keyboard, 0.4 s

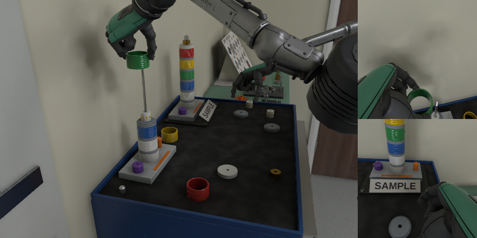R 222 399 1063, -31 87 -39, -78 0 63, 48, tips 15 3 124, 15 90 125, 6 43 74, -10 40 66, -22 39 59. L -98 153 690, 9 87 49, 98 0 -18, 29, tips 14 -14 125, 15 -72 125, 6 -45 62, -10 -43 56, -22 -42 51. Base. Camera 461, -1 41 91, 100 3 0

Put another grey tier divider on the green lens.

R> a12 f37 s22 x13 thumb 0 7 0 index 0 -7 0 L> d2 f33 w35 x15 thumb 0 -1 0 index 1 0 0
